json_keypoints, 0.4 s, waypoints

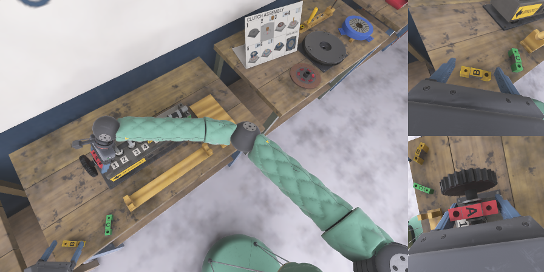R 893 259 125, -2 49 -87, 100 1 -1, 83. L 696 511 47, 63 -51 -59, -62 -78 1, 90. Base. Camera 481 118 983, 27 -30 -91, -60 -80 8
{"right": {"points": [895.0, 200.3, 229.8, 841.2, 258.6, 125.9, 944.4, 259.9, 124.6]}, "left": {"points": [620.1, 572.6, 117.7, 661.4, 468.5, 47.9, 729.9, 554.3, 46.9]}, "base": [0.0, 0.0, 0.000]}

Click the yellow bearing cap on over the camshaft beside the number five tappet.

{"right": {"points": [891.9, 196.8, 236.2, 838.9, 254.7, 131.8, 941.8, 256.6, 131.4]}, "left": {"points": [616.3, 569.9, 122.5, 657.4, 466.8, 51.2, 726.3, 552.2, 51.9]}}
